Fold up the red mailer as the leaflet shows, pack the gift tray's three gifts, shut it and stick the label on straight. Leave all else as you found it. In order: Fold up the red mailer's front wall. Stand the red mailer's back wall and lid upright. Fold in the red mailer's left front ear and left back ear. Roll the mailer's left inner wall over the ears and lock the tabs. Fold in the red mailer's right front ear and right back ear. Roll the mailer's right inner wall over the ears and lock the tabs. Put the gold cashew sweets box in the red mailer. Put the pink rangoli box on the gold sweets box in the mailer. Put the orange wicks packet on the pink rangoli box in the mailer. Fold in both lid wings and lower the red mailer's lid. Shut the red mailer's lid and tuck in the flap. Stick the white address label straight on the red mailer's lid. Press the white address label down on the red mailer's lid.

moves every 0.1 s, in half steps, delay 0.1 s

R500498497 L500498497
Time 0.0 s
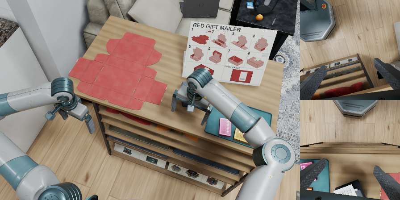C558 R548745387500600500411500546128e603689322 L430750376500600500411500546128e351699352

R500494497 L500494497
R500484497e497488503 L501482498e502486501
R501468496e497472503 L503466497e503468503
R501450496e499454502 L503450497e503452503
R501436496e496444502 L501436496e503442503
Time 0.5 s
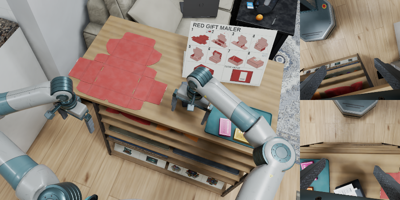C558 R548743387500600500411500546128e603687322 L430748377500600500411500546128e351698352

R501432498e496440502 L501432496e503442503
R501436498e495442503 L500436497e503442503
R500438497e496444502 L500438497e503444503
R500448497e497452503 L500446497e503448503
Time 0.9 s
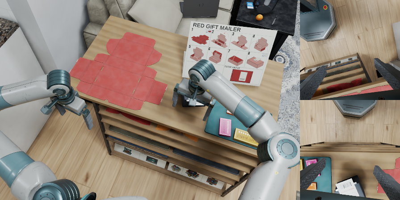C558 R548732387500600500411500546128e602675322 L430737376500600500411500546128e351686352

R501446496e497450503 L503444497e503446503
R501446496e497450503 L501446496e503446503
R503444497e497448503 L501444498e502446501
R503444497e497448503 L500444497e502446501
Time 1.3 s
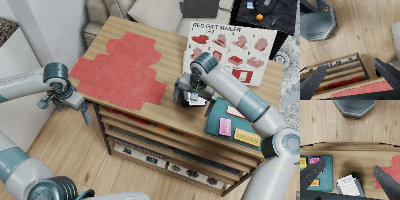C558 R548723387500600500411500546128e603667322 L430728376500600500411500546128e351678352

R500444497e497446503 L500444497e502444501
R500448497e497448503 L501448496e500442500
R500460497e497458503 L501460496e500452500
hold
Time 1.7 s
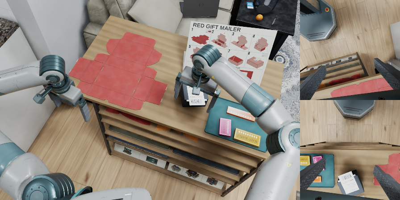C558 R548716387500600500411500546128e603660322 L430720376500600500411500546128e351671352

hold
hold
L501496498
hold
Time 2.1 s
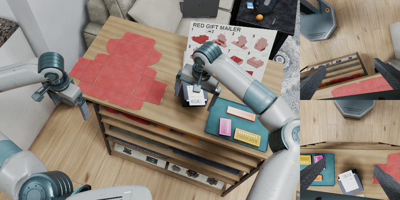C558 R548713387500600500411500546128e603657322 L430718376500600500411500546128e351667352

hold
R494496482501512514500 L529506509503514500500
R488496468501526533497 L557516523506530502493
R482488453500548555500 L581524535509542502500
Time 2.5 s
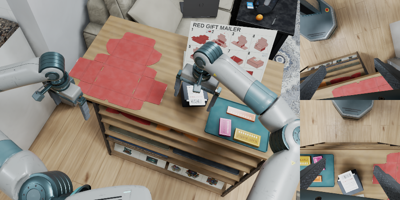C558 R547713386497600500413498548127e603657322 L432718377500600500413500549128e351667352

R479476445497566574493 L591526539509546502490
R481456446492578583500 L592526540509546502500
R482436453485584588493 L591526539509546502490
R491418468479586588500 L589526540510546501500
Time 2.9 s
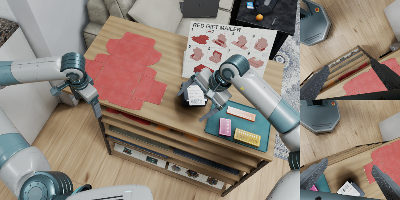C558 R544708377456589508448468579111e623670306 L448724385499600505430496571101e365663367

R502406483474586588493e581562398 L589526540508546499490e578488562
R518394500469584587500 L591528542508546499500e581490559
R535388515468584589493 L591526542510546501490
R555384529465582589500 L592526540510546501500
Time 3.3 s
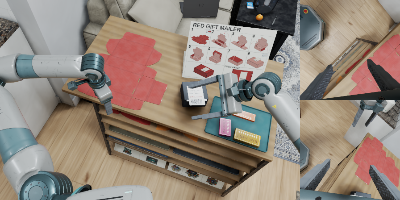C558 R544695376429567522499468595097e633677294 L460728391500600509448493585082e374662374

R571382537464580590494 L592526540510546501491
R590384546464578590500 L591526539510548501500
R607388553464578593493 L591528539509548502490
R626394559466576595500 L589528540509546502500
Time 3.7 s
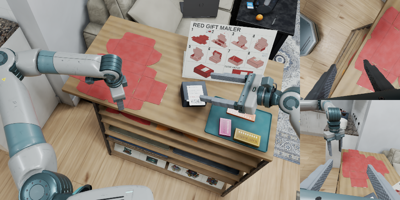C558 R556677383419536547550499587084e641682280 L475732398502599513472488595063e387662383

R643402561467576596493 L591528542510546501490e583506535
R662414561469574597500 L591526542508546499500e582506531
R676426557471572597493 L591526539508546499490
R677442550478568592500 L585524536508544499500
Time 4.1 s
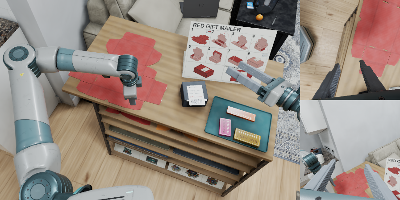C558 R582661394437506577568552552070e647683264 L491738406505598517500483599042e403663390

R672454540482564588500 L579524534508542499500
R663466532486560586492 L576522534508540499490
R658476523489556589500e508398457 L575522533507540501500
R656488516491554593492 L578522536507540501490
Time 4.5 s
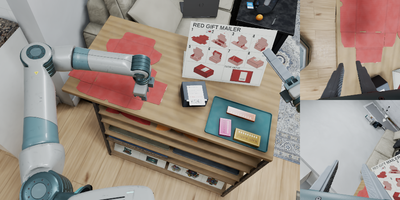C558 R605655400463492592551582528062e649675257 L503741411508598519520480596032e411665392

R655510510490554600500 L582524537510542501500
R648532506488552606492 L586526538510544501491
R631556502485550612500 L589528540510546501500e579516510
R610580498483546615494e495480515 L582524537508542499493
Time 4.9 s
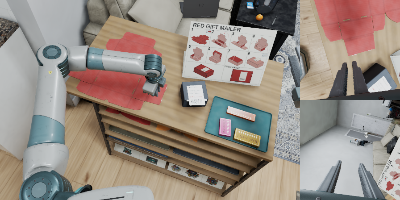C558 R631658402500487599497599513046e649663252 L518746418512597520545476586013e426668395

R586604492481544616500e494486522 L556516524506528500500
R564628487478544614493 L528508511504514498495
R538648480474546612500
R515666473470546611494 L498498499501502498500
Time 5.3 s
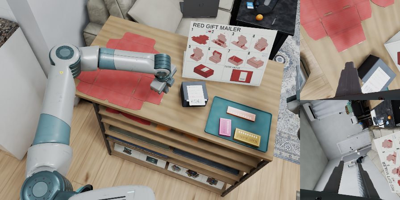C558 R644676401527507596440579511033e649662254 L525749422515597521556474579000e432669396

R490684462464548609500e490504545
R468696451459550605494e489506549 L497498500
R443698435455552598500e488502550
R425692419450552591494e487506552
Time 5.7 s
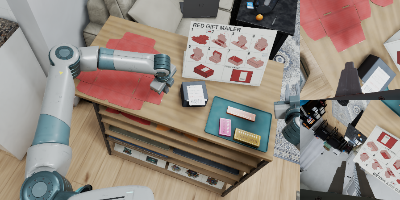C558 R641706395536545582409536520021e648663260 L525749422515597521556474579000e431669396

R407680403444552583500e485506554
R391666390440550575495e484510555
R380650375437550567500e483514557
R379628371435546557490e480516560
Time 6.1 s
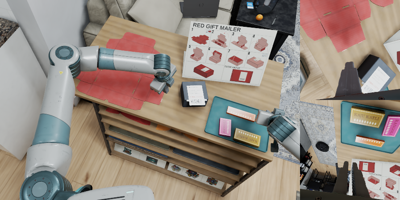C558 R626735378527580553409504541010e646665268 L525749422515597521556474579000e431669396

R394596381442540545500e482514551
R415566405453530533500e485508542
R449536440470518519500
R474514469
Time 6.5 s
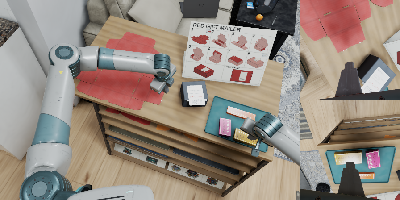C558 R612748362516596524418499557000e643666274 L525749422515597521556474579000e431669396

hold
hold
R498498499
hold
hold
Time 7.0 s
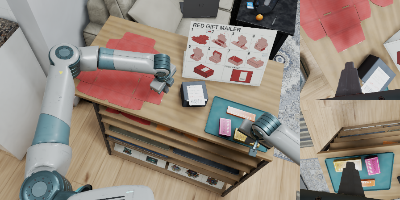C558 R611749361515597521419500558000e643666275 L525749422515597521556474579000e431669396

hold
L498496496
R497496497
hold
L497496497
R498498499
hold
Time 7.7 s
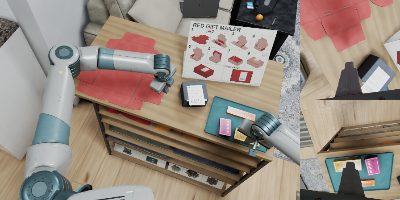C558 R610749361515597521419500558000e643666275 L525748421515597521556474579000e431669396

hold
B501504502
B505512506
B509522512
B512533518
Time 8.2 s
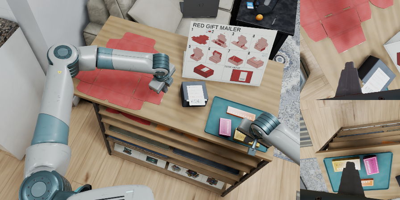C558 R609749363514597522418499557000e641666277 L523748422515597522555474579000e429668397

B515543523
B519551526
L496498499 B521556529
B522560532
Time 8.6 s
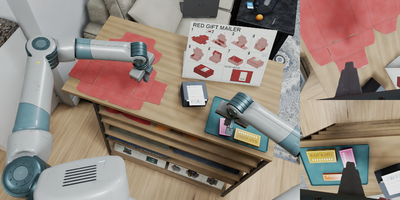C558 R588749385513597523415499552000e626666301 L498748439513597522550474583000e406669407

B522563533
B522563533
B521561532
B520556531
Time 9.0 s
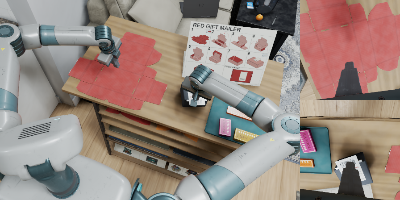C558 R555749414511597524410500544000e601666334 L460748460511597523542474587000e372668419

B518550528
B516543523
B513534518
B509523513
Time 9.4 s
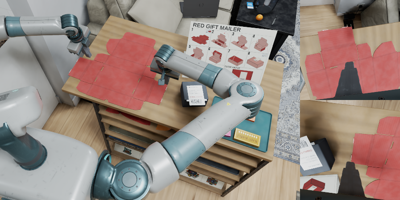C558 R521749439509597524406500535000e573666365 L423748475510597524534474590000e337668427

B504512507
hold
hold
hold
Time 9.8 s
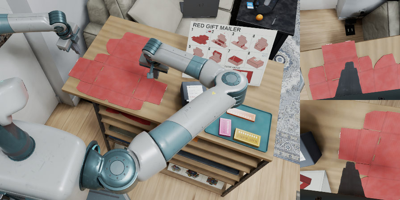C558 R514749443509597524406500534000e570666368 L415748478509597524532474591000e333668427

hold
hold
hold
hold
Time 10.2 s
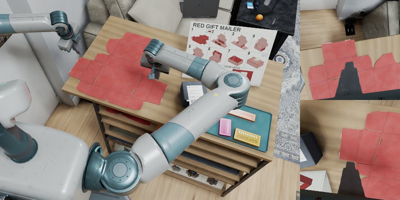C558 R515749443508597525406500534000e570666368 L416748478509597524532474591000e333669427

hold
hold
hold
hold
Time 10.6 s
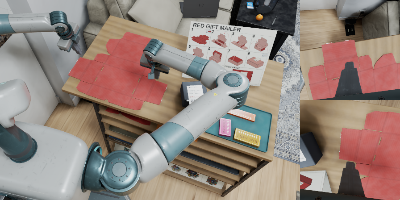C558 R515749442508597525406500534000e570666368 L416748477509597524532474591000e333668427

hold
R509528521 L503530521
R517560541 L509560545
R527588560 L512588566
R530596569 L515596574
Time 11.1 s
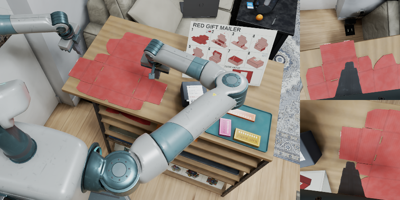C558 R516754446508597524406500534000e568671371 L417754481509597524532474591000e337673429

R529598570e464554538 L514598576
R527594566e463554539 L512596571
R522586557 L510588562
R519578543 L506582548
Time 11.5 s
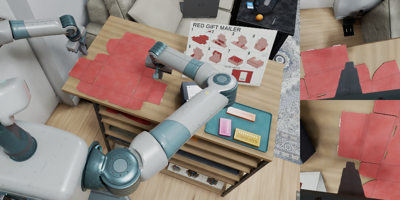C558 R521768457508597524406500534000e564677375 L419768493509597523532475591000e344680430

R512560526 L505562531e543542503
R505546510501500498500 L502546513
R500528503 L499528502
hold
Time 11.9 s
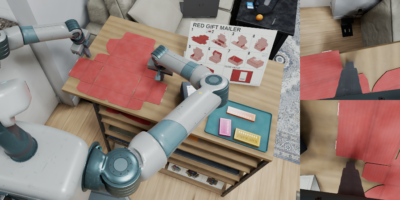C558 R523780462509597524406500534000e560684378 L420780499509597524533475591000e351689431

L498506499
hold
hold
R491504479 L491504479
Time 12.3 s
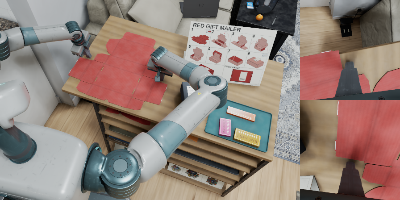C558 R523780462509596525406500534000e560684379 L420780499509596525532474591000e351689431

R482500460 L483500462
R473500437 L473500437
R464500419e521496479 L465500422
R464500416e519494482 L464500419
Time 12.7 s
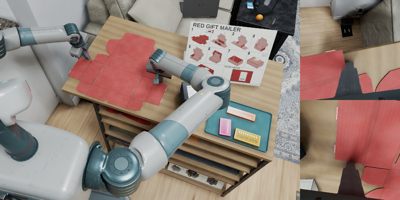C558 R520780456509596525406500534000e563684376 L417780493509596526532473591000e344688430

R469496428e514498483 L468498430
R481478457e509488492 L481478457
R483460483497500503500 L495458475e487474499
R447462494497498516500 L512456452504500498500
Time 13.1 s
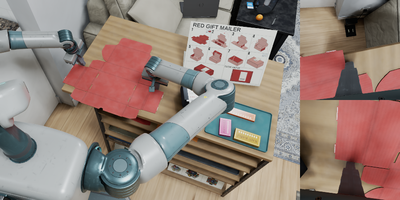C558 R516778447509596525406500534000e566682373 L414778484509596525532473591000e337686428

R397474493492496530500 L526464409508500497512
R355490488492496540500 L535478369514502496500
R337494486492496546500 L537484350515500495517
R330496485492494549500e469538526 L539488346517500493500
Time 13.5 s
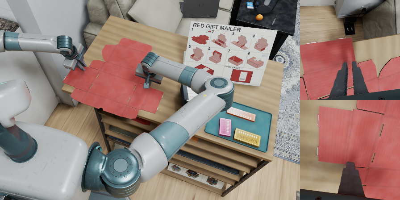C558 R498775446491597521407484532000e563684376 L419773467511594531532467589028e333684427

R333498485492494549500 L539488346517500493517
R347504487492494546500 L541486345517500493500e524526505
R370514488493496539500 L541486345517500493517
R413526491495498527500 L541488345517500493500
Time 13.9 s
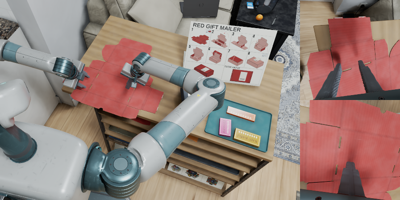C558 R473776444466593516412463531000e558690380 L425771443514590540531457585062e335688427

R453532496 L541496355514500493516
R481526497 L534518397510500495500
L527544447507500498508
R497508497 L518564492504500498500
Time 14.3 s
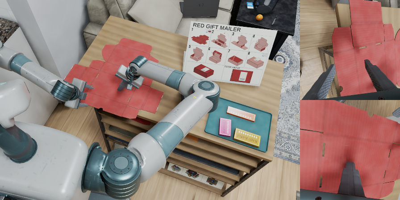C558 R467779444460591515415457531000e556695380 L431773425517587547529451582086e345697428

L511570512e511542491
L505550515e502522494
L503528508
hold
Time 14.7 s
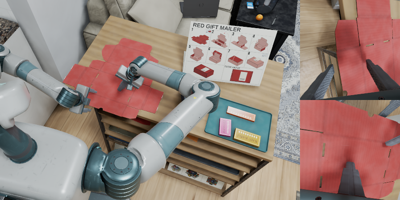C558 R467779444460590515415457531000e556695380 L433782426517586547529450581086e346702427

L500502500
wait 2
L498498499
L500498500
L502498510
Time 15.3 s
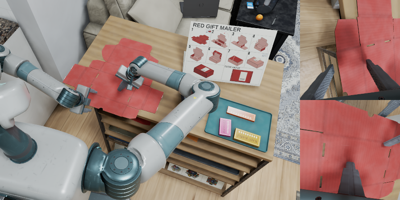C558 R467779444460590515415457531000e556695380 L433783426517587547529450581086e346703427

L507496519500500500496
L505492515
L502486507500500500492
L498478496
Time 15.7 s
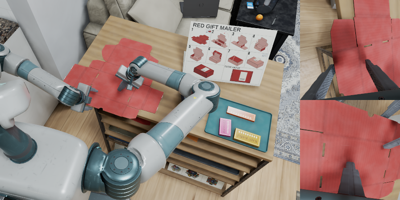C558 R467779444460590515415457531000e556695380 L434782429517587547529450582074e347702427

L495470490500500500485
L497460495
L502454504500500500483
L508450518
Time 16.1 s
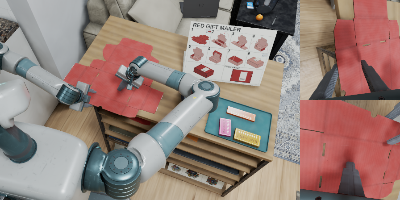C558 R467779445460590515415457531000e556695380 L433777428517587547529450582044e346699428

L514450533497500500487
L517460541477500509500e499466507
L516474543452498519495e506484505
L514486536431498525500e522494506
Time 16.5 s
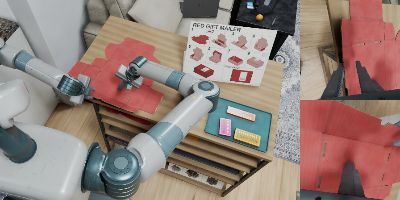C558 R467779445460590516415457531000e556695380 L435771433512592538532460586028e346693429

L513494525422498525492e543498508
L511496512436500519500
R501508493 L507496501460500510479
R501508493498498499500 L502496494
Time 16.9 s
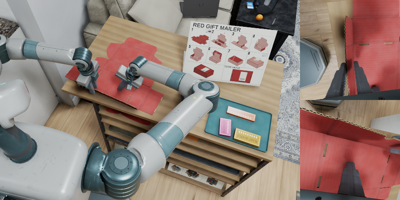C558 R467779444460590515415457531000e556695380 L436771436501600505534495594010e351693430

L493498486
hold
hold
hold
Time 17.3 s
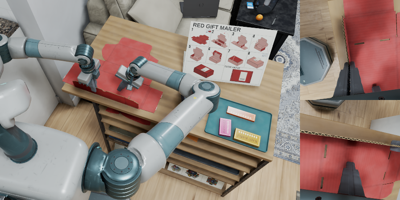C558 R467779444459590515415457530000e556695380 L437770435500600501535499594003e352693430

hold
R502480510
R504454522500502500500
R527428539508506509500 L490496502
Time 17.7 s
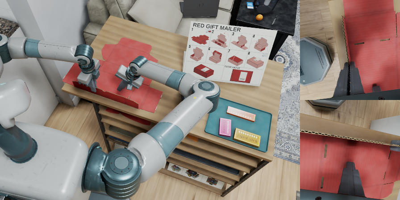C558 R467777445460590514415457531000e556694381 L436770435500600501534499594003e352693430

R547414549517506520514e547482458 L486494507499500502500
R572410554523508531500e566496433 L469490508
R584410559528508538529e567506426 L454484508
R589418562529508543500 L438480507
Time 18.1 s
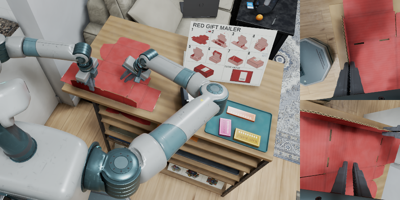C558 R476763454448582525423443529035e564692372 L433769437500600501535499594003e348692430

R591428566530510547520 L430472508
R594444568531510550500 L431458506
R593464567531510550518 L437444506
R569502555523508541500 L452428503
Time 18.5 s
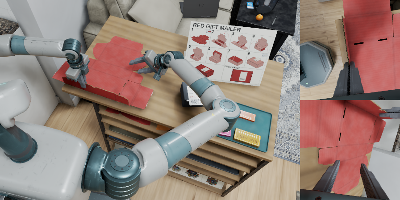C558 R489754463433564537440423522069e571698363 L423765438500600501535499594003e340689428

R537538537513504527506 L467418501
R504566522507500514500 L482410500
R488574514502498507500 L490408499e497448503
R486556507 L494416498e497448503
